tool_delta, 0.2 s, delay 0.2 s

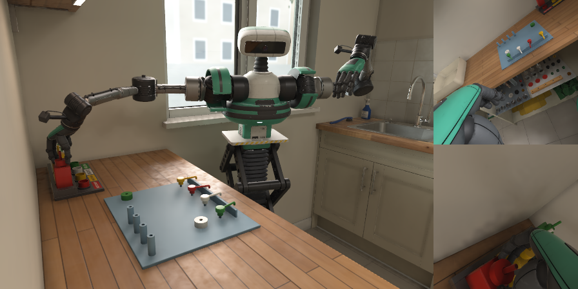R -533 312 951, -1 100 0, -88 0 48, 34, tips 7 22 124, 25 70 125, 7 72 125, -10 43 56, -22 42 51. L 491 101 1144, 0 100 0, 75 0 66, 96, tips 15 12 123, 21 -106 124, 4 -106 125, -13 -107 122, -28 -104 102. Base. Camera 438, 0 26 97, 100 0 0

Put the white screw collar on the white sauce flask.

R500500474500500499510t506495501i499506500m500503500r500498504l500498504 L500500500 B500500500
